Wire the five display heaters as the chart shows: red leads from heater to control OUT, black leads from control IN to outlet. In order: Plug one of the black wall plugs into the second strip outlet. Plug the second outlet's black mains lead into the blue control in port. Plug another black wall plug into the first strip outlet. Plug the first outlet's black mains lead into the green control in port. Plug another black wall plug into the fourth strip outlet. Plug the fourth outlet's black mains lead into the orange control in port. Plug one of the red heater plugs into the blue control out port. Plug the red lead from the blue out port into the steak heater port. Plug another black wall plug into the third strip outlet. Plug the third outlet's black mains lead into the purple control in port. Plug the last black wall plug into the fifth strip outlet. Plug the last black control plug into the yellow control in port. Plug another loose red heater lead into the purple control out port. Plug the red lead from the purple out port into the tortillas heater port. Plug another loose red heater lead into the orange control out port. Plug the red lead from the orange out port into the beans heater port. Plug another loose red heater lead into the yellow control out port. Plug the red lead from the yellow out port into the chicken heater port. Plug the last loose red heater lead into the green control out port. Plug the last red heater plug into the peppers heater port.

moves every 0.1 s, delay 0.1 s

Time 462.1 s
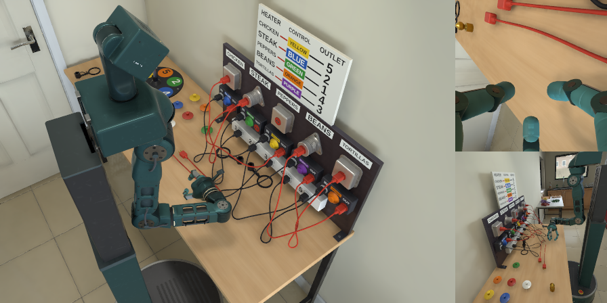C548 R460814486449561561525578443040t500472652i524514652m475514652e433776422

R459498541519488494500
R468501545515497496500
R478505549511505498500
R490510552504511500500
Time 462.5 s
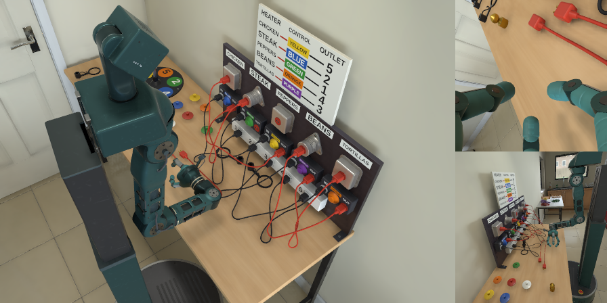C548 R445814505447550569534587463040t500472652i524514652m475514652e438776416

R499513552499514501500
R504511545497513501500
R505509533497510501500
R504505518498507500500
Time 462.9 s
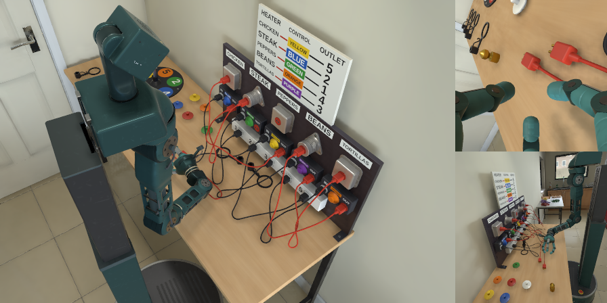C548 R446819524458551575525586456040t500472652i524514652m475514652e445777420

R502502506
hold
hold
hold
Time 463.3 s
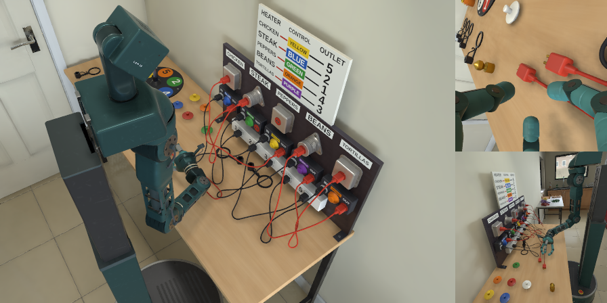C548 R446819526460551576524586455040t500472652i524514652m475514652e446777421

hold
R501500499
hold
hold
hold
